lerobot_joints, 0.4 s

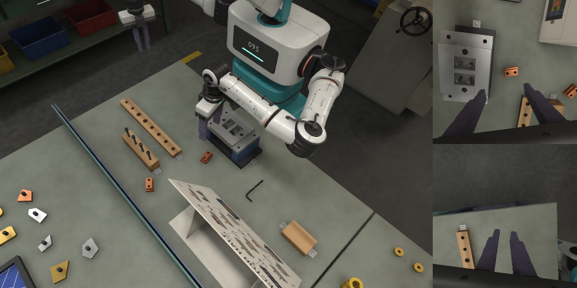R joints 97 90 -75 115 100 -110 -48, 331 -441 194, 1 0 -100, -97 26 -1, 22. L joints 94 27 -79 109 96 -96 9, 398 53 164, 4 -7 -100, 96 26 2, 79. Torso joints 362. Base. Camera 820 542 983, -39 -42 -82, -74 67 1
{"right_j1.pos": 97.5, "right_j2.pos": 89.7, "right_j3.pos": -74.8, "right_j4.pos": 114.9, "right_j5.pos": 99.9, "right_j6.pos": -109.9, "right_j7.pos": -48.1, "right_grip.pos": 17, "left_j1.pos": 94.3, "left_j2.pos": 26.5, "left_j3.pos": -78.9, "left_j4.pos": 109.0, "left_j5.pos": 96.0, "left_j6.pos": -96.5, "left_j7.pos": 8.5, "left_grip.pos": 61, "t1.pos": 362.2, "forward.pos": 0.0, "left.pos": 0.0, "turn_left.pos": 0.0}

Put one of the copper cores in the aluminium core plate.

{"right_j1.pos": 97.5, "right_j2.pos": 89.7, "right_j3.pos": -74.8, "right_j4.pos": 114.8, "right_j5.pos": 99.9, "right_j6.pos": -109.9, "right_j7.pos": -48.1, "right_grip.pos": 17, "left_j1.pos": 93.4, "left_j2.pos": 20.8, "left_j3.pos": -80.9, "left_j4.pos": 86.8, "left_j5.pos": 88.7, "left_j6.pos": -89.8, "left_j7.pos": 9.9, "left_grip.pos": 48, "t1.pos": 362.1, "forward.pos": -0.1, "left.pos": 0.0, "turn_left.pos": 0.0}
